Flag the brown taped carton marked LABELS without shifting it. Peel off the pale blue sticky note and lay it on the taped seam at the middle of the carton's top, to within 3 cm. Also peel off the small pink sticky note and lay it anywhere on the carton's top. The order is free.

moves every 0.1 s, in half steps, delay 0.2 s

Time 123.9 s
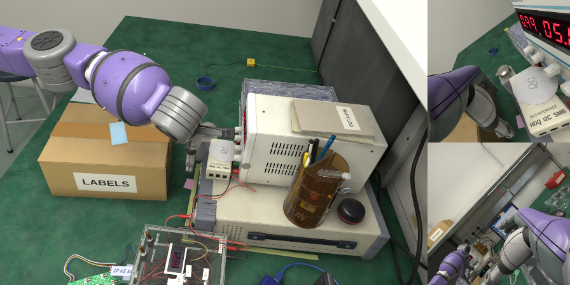C544 R367584300575507565566488425096t515488623i521606624m504606625r487607622e289652309 L499629381502600504499504400056t515501626i515404626m506457574r490460566e434584393

hold
hold
hold
L502506502498502498500t500492502i500508502e504490511
Re500500502 L504514503t500486502i500513502e506494521
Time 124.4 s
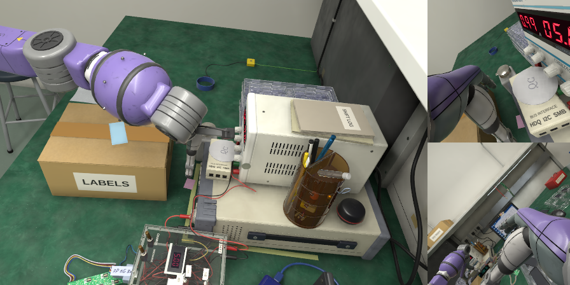C544 R367584300575507565566488425096t515488623i521606624m504606625r487607622e289652309 L499629381502600504499504400072t515512623i515395624m506457574r490460566e434584393

L503518505499500496500t500485500i500515498
L504522503499500496500t500489496i500511494
L506514501497500495500t500491490i500510487
L503518505497500495500t501489484i501511485
L504518503t501491486i500503492
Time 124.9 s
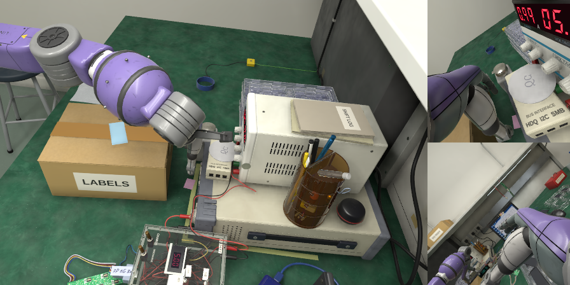C544 R367584300575507565566488425096t515488623i521606624m504606625r487607622e289652309 L500632382505600502498502400044t515494622i515414621m506457574r490460566e435584397

L504520503499500496500t500496492i501503495
L504520501t499499500i500501500
L504522503498500498500t500493499i501508496m500500498r500500498
L502524502t500498499i500500499m500500499r500501500
L500526502t501500499i500499500m500500501r500500501
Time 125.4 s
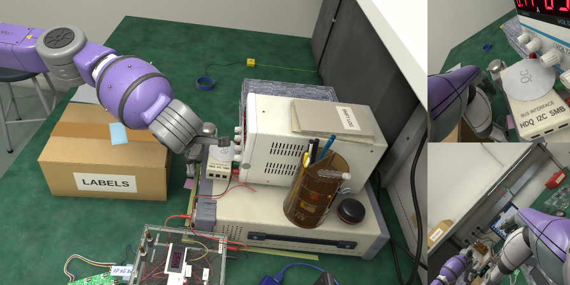C544 R367584300575507565566488425096t515488623i521606624m504606625r487607622e289652309 L501638382508600501498501400029t515484608i516423609m506457574r490460566e436585401

L500526500m500500501r500500501
L500528500i500499500
L500526500
L500526500
L500526498
